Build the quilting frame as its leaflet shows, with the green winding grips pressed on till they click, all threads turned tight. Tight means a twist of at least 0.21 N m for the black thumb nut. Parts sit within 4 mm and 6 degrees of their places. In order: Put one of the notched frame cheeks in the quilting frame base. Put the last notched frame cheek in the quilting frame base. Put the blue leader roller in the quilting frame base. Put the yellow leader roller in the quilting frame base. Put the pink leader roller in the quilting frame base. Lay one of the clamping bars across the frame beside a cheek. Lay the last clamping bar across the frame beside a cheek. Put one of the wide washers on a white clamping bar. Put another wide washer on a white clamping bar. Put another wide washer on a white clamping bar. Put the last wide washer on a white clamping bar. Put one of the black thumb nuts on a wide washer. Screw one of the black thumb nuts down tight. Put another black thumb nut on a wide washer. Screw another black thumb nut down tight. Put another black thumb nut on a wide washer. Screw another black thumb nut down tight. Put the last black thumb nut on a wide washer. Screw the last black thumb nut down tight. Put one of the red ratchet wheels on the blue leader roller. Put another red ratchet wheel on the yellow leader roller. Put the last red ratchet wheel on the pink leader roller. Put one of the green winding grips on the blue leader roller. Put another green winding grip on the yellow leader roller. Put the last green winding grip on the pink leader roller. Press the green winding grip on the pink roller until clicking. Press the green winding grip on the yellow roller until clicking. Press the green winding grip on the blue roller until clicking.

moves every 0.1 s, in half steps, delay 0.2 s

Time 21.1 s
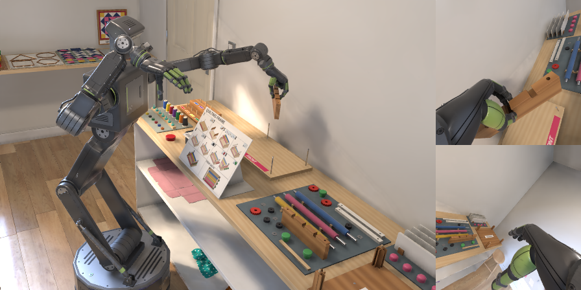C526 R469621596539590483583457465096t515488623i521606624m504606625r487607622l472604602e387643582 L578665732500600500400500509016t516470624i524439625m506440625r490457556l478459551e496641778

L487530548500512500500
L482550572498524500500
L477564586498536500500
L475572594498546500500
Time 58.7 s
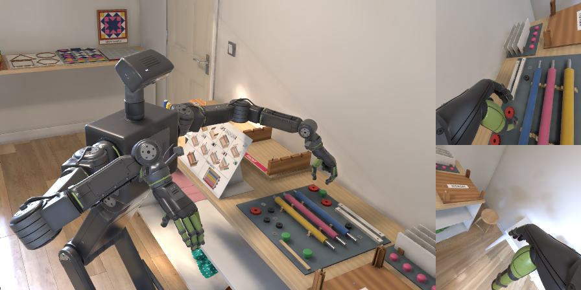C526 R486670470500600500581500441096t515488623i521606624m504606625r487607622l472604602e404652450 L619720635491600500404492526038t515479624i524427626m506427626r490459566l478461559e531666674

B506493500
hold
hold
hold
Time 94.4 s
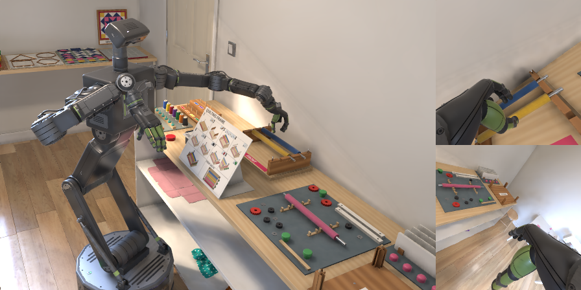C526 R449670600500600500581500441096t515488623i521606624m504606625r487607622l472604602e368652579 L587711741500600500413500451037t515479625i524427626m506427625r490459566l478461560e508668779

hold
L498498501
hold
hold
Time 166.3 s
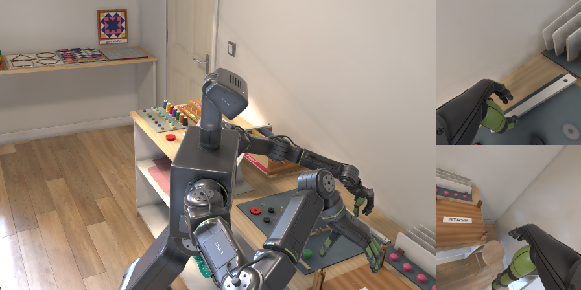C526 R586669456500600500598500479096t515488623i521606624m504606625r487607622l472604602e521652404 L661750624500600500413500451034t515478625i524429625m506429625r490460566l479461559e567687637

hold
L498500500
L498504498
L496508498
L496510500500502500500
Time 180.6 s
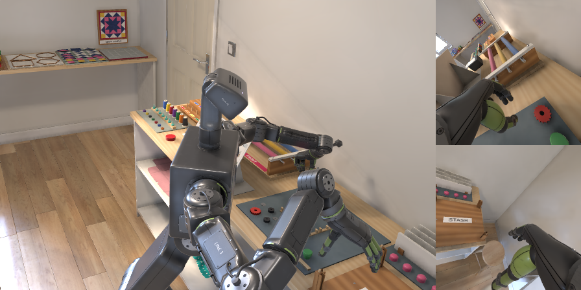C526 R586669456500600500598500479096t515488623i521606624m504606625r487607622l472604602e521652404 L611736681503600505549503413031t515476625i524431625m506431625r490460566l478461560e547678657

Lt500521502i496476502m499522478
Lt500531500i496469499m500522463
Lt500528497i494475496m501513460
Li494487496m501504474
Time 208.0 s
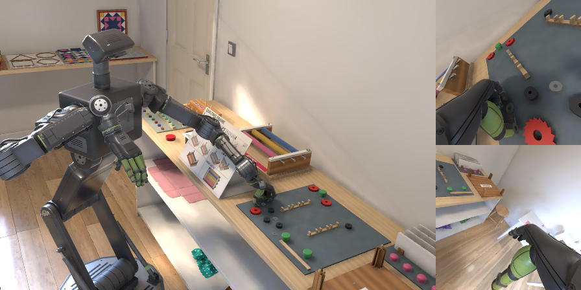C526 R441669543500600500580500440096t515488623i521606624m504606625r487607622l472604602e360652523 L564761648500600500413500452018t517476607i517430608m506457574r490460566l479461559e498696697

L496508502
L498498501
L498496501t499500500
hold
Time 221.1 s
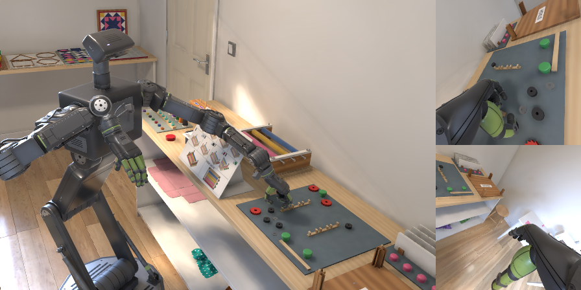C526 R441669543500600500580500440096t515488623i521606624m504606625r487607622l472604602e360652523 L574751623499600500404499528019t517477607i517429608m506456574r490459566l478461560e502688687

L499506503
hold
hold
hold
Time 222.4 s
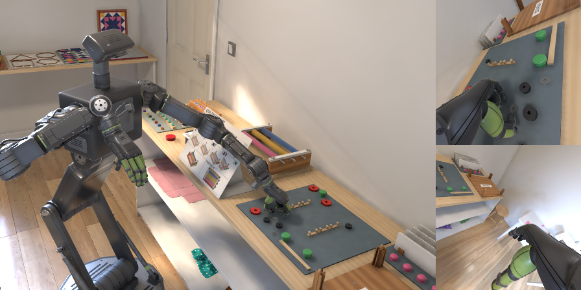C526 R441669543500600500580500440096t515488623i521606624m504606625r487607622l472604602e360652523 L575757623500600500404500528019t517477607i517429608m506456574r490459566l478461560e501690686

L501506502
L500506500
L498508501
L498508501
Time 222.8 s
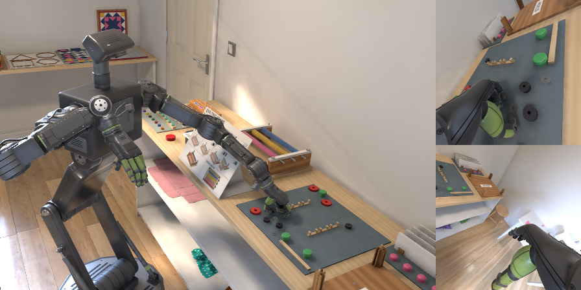C526 R441669543500600500580500440096t515488623i521606624m504606625r487607622l472604602e360652523 L575758623500600500404500528019t517477607i517429608m506456574r490459566l478461560e500690684

L499508503
L499506503500498500500
L499504503
L498504501
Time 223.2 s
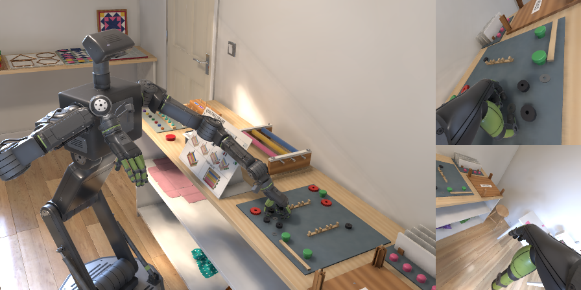C526 R441669543500600500580500440096t515488623i521606624m504606625r487607622l472604602e360652523 L575761623500600500404500528019t517477607i517429608m506456574r490459566l478461560e500691683

L498506501
L496508502
L496496502
hold
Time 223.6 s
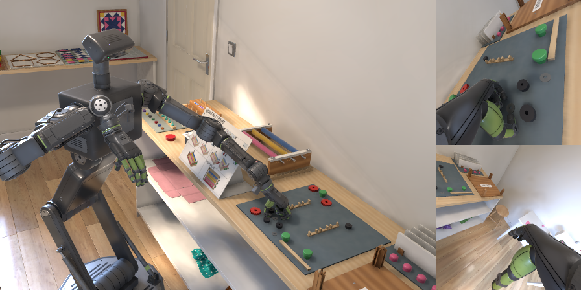C526 R441669543500600500580500440096t515488623i521606624m504606625r487607622l472604602e360652523 L575762623500600500404500527019t517477606i517430607m506456574r490459566l478461560e499692682

hold
hold
hold
hold
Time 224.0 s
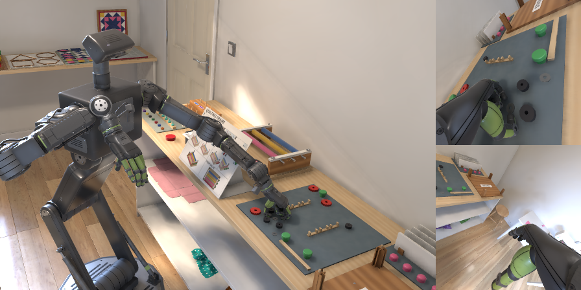C526 R441669543500600500580500440096t515488623i521606624m504606625r487607622l472604602e360652523 L575761623500600500404500528019t517477607i517430607m506456574r490459566l478461560e500691682

Lt500495500i500505501
Li500505500
Li500505500
Lt500498500i500505500
Li500505500
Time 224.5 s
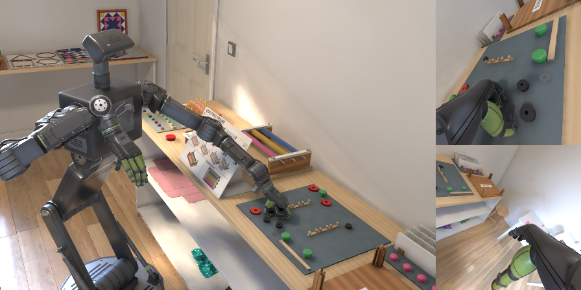C526 R441669543500600500580500440096t515488623i521606624m504606625r487607622l472604602e360652523 L575761623500600500404500528013t517473607i517433608m506456574r490459566l478461560e500691682

Lt500503500i501505500
Lt500504500i501505500
Li501505500
Li500505500
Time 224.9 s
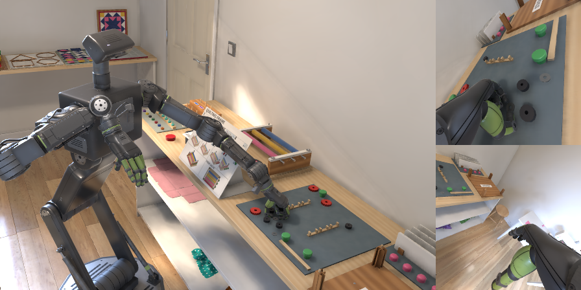C526 R441669543500600500580500440096t515488623i521606624m504606625r487607622l472604602e360652523 L575761623500600500404500528011t517473607i518439608m506456574r490459566l478461560e500691682

Li500505500
Li500505500
Li501505500
Lt500499499i500501499
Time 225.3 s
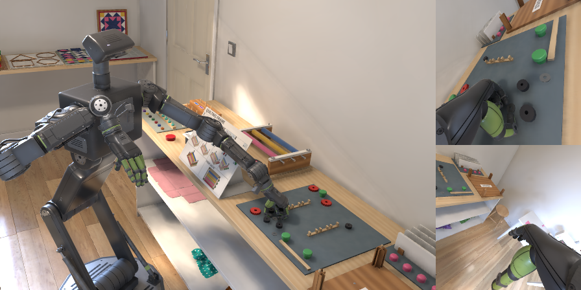C526 R441669543500600500580500440096t515488623i521606624m504606625r487607622l472604602e360652523 L575761623500600500404500528010t517475607i519444608m506456574r490459566l478461560e500691682

Lt500496499i500502498m500500498r500500498l501500498
Lt500495498i500503497m500500497r500500497
L499500503i501504498l501500497
Lm500500497r500500497
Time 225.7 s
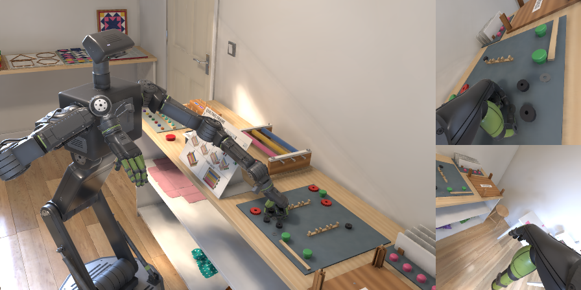C526 R441669543500600500580500440096t515488623i521606624m504606625r487607622l472604602e360652523 L575761623500600500404500528010t517475607i519444608m507456573r490459565l479461559e500691682

Lm500500497r500500497l500500498
Lm500500497l500500498
Lm500500497r499500497l500500498
hold
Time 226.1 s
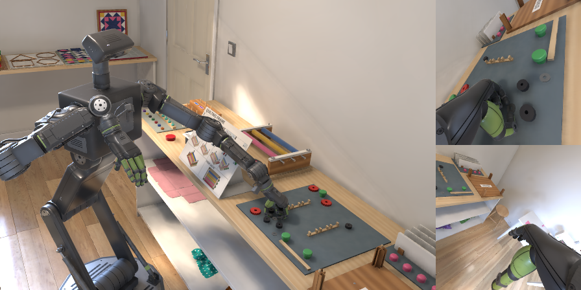C526 R441669543500600500580500440096t515488623i521606624m504606625r487607622l472604602e360652523 L575761623500600500404500528009t517474607i519443609m507456569r491460561l479461556e500691682

Lm500500497r500499498l500499498
hold
L499494503
L499490503m500499499r499499499l500499499
L498482501
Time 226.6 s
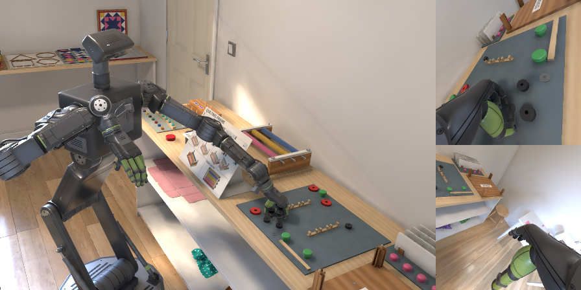C526 R441669543500600500580500440096t515488623i521606624m504606625r487607622l472604602e360652523 L575761623500600500404500528009t517474607i519443609m507456566r490459559l479460553e500691682

L496474502t500499499i501505497
L498462505499498498500t500500499i500504497m500500501
L500448509500492500500m500501502r500500501l501501501
L499436525500478500500r500500502
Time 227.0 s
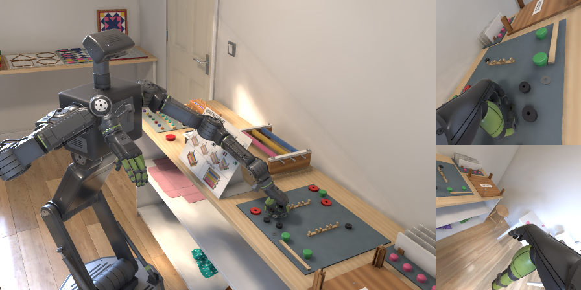C526 R441669543500600500580500440096t515488623i521606624m504606625r487607622l472604602e360652523 L575756623500600500404500527010t517474607i519443609m507455565r490458558l478459553e501690685

L500430554500458500500m500501502l501501502
L502428580500448500500
L505430594501444502500
L507434602501446502500t500498499i501504498e508468550
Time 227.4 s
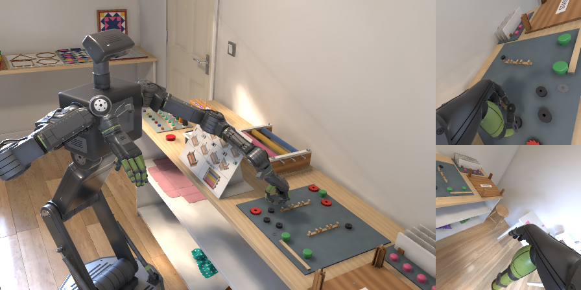C526 R441669543500600500580500440096t515488623i521606624m504606625r487607622l472604602e360652523 L575744631501600500400501506009t517474607i518444608m507456567r490458560l479460554e503686692

L506436605501450502500
L507436606501456502500t500497499i501505498m500499499r500500499l500499499
L506438605500462500500m500499498r500500498
L505440607500474500500l500499498
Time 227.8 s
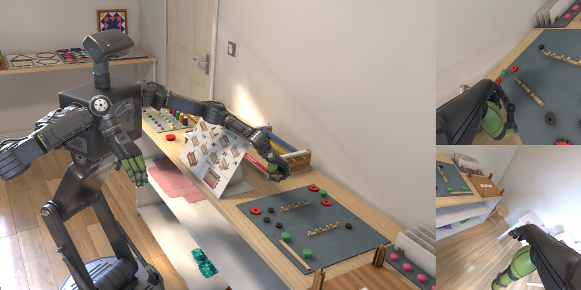C526 R441669543500600500580500440096t515488623i521606624m504606625r487607622l472604602e360652523 L577728655500600500407500464009t517474607i519443608m507456567r490458560l479460554e504679706

L502442609501486502500m500500498r500499498
L497444609i501505497
L495446608t499499499i500504498m500500501r500500501l501500500e476470577
L490450608l501501501e470468578
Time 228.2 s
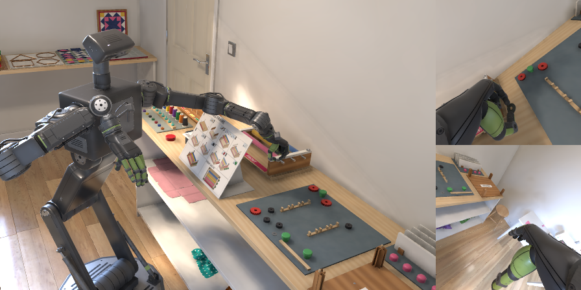C526 R441669543500600500580500440096t515488623i521606624m504606625r487607622l472604602e360652523 L578716678500600500412500452009t518474607i519443609m507456565r490458558l478459553e501674722

L484452605i501504498m500500502r500501502l500501502e467470573
L481460590m500500502e468476561
L485472568
L490482541
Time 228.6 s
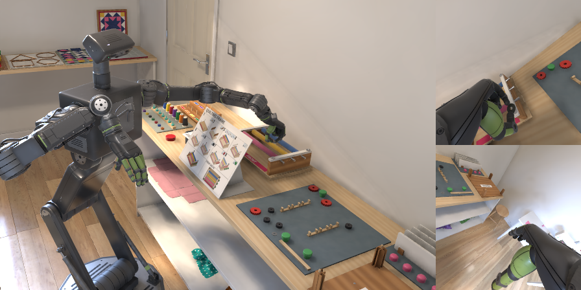C526 R441669543500600500580500440096t515488623i521606624m504606625r487607622l472604602e360652523 L575706701500600500412500452009t517474607i519443609m507456567r490459560l478460554e494667738

L495492516
L496496502
hold
hold
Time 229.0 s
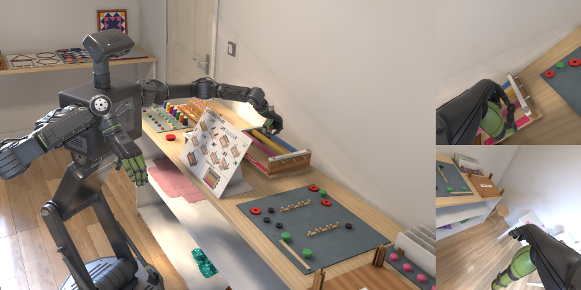C526 R441669543500600500580500440096t515488623i521606624m504606625r487607622l472604602e360652523 L574704706500600500412500452009t517474607i519443609m507456568r490459560l478460554e492666742

hold
hold
hold
hold
B499503500
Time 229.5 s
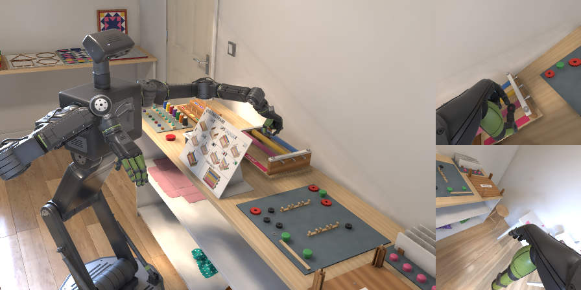C526 R441669543500600500580500440096t515488623i521606624m504606625r487607622l472604602e360652523 L573704706500600500412500452009t517474607i519443609m507456568r490459560l478460554e492666742

B496512500
L496498502 B492525500
B489537501
B486546501
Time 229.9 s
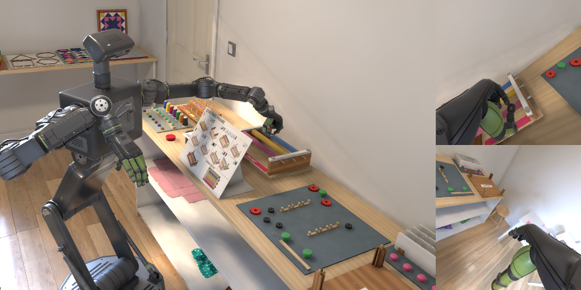C526 R442670546500600501580500440096t515488623i521606624m504606625r487607622l472604602e361652528 L574703709500600501412500452009t517474607i519443609m507456568r490459560l478460554e493666747

B484552501
B483554501
B483552501
B485548500
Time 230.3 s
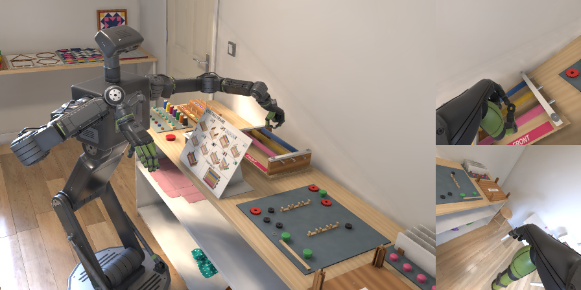C526 R449669571500600499581500441096t515488623i521606624m504606625r487607622l472604602e368652550 L580704734500600500412500452009t517474607i519443609m507456568r490459560l478460554e498666770

B487540500
B491530501
B495517501
hold
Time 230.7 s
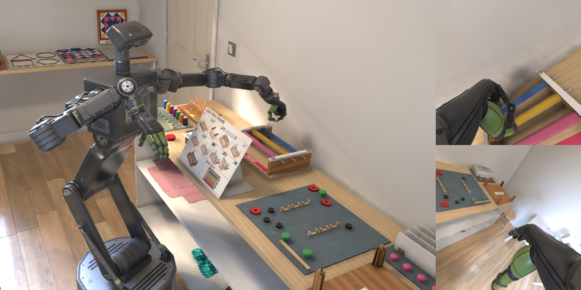C526 R453669589500600499580500441096t515488623i521606624m504606625r487607622l472604602e372652568 L585704753500600499412500452009t517474607i519443609m507456568r490459560l478460554e503666787

hold
hold
hold
hold
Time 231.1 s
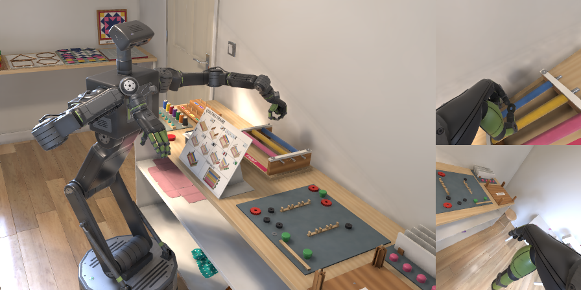C526 R453670588500600500580500440096t515488623i521606624m504606625r487607622l472604602e372652569 L585704752500600500412500452009t517474607i519443609m507456568r490459560l478460554e503666789

hold
hold
hold
hold
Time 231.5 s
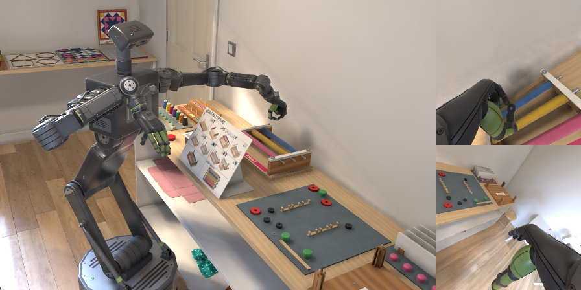C526 R454669590500600500581500441096t515488623i521606624m504606625r487607622l472604602e373652569 L585704754500600500412500452009t517474607i519443609m507456568r490459560l478460554e503666789

hold
L496504524500494500500
L497516553500486500500
L498530577500472500500
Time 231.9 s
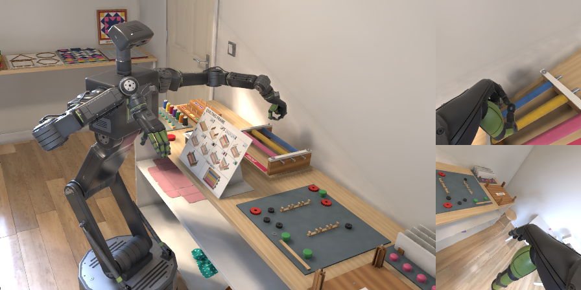C526 R454669590500600500581500441096t515488623i521606624m504606625r487607622l472604602e373652569 L585704754500600500413500451009t517474607i519443609m507456568r490459560l478460554e503666789

L499542592500458500500
L498546604500450500500
L498544606502448499500
L496538607502452499500
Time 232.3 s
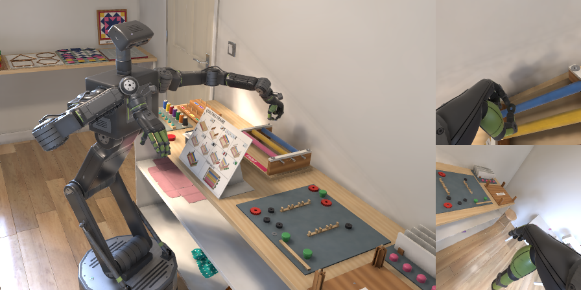C526 R454669590500600500581500441096t515488623i521606624m504606625r487607622l472604602e373652569 L585713774500600499430499428009t517474607i519443609m507456568r490459560l478460554e500667793

L496536607500458500500
L497536605500462500500
L497538596502466499500
L497538571502474499500t501499498l501500500
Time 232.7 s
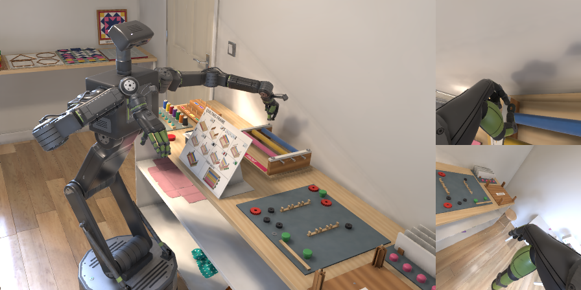C526 R454669590500600500581500441096t515488623i521606624m504606625r487607622l472604602e373652569 L585722798500600499458499409009t517474607i519443609m507456568r490459560l478460554e499669794

L496532542502482499500t501498498i501505497
L496518515502490499500m500500499r500500499l501500499
Lt500498499m500500498
L497496499r500499499
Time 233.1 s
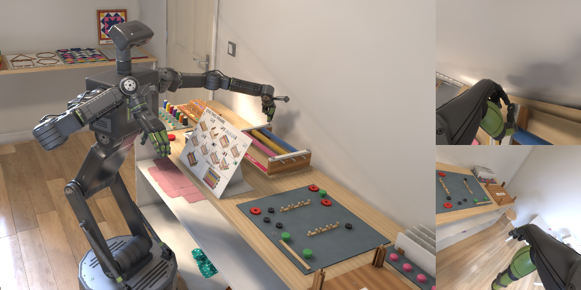C526 R454669590500600500581500441096t515488623i521606624m504606625r487607622l472604602e373652569 L584729809500600500472500404009t518474607i519443609m507456568r490459560l479460554e501671791

Lr500499499l500499499
hold
hold
hold
hold
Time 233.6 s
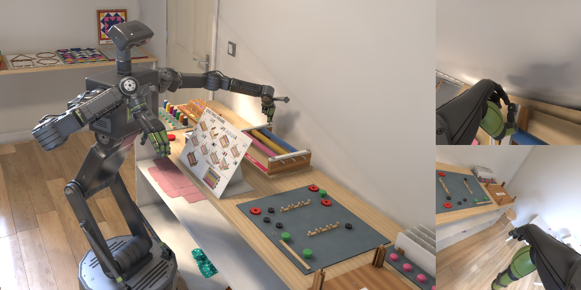C526 R454669590500600500581500441096t515488623i521606624m504606625r487607622l472604602e373652569 L584729809500600500472500404009t518474607i519443609m507456566r490458558l478459553e501671791

hold
L493502499
L488508499
L487508502
L493506504
L496502502
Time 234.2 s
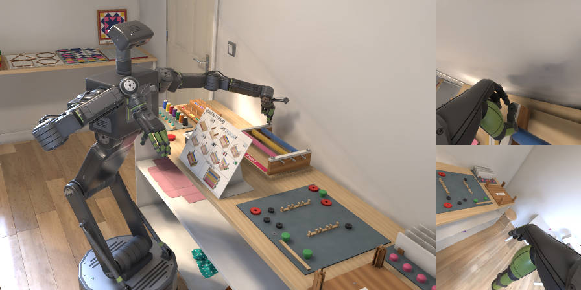C526 R454669590500600500581500441096t515488623i521606624m504606625r487607622l472604602e373652569 L583731809500600500472500404009t518474607i519443609m507456566r490458558l478459553e500671792

hold
hold
hold
hold
L496496502
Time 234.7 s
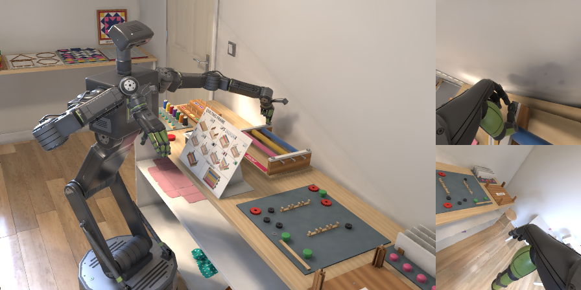C526 R454669590500600500581500441096t515488623i521606624m504606625r487607622l472604602e373652569 L583732809500600500472500404009t518474607i519443609m507456566r490458558l478459553e500672792

L496498504
L496502504
L495504503
L495504503
L495502503
